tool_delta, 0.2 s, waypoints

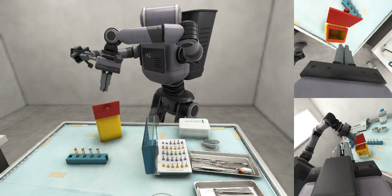R -306 93 849, 62 3 -79, -73 38 -56, 14. L -196 205 655, -30 94 -17, -87 -34 -35, 7. Camera 435, -3 37 93, 100 7 0

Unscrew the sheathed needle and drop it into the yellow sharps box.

R500500500500500530487 L509497508501505503493
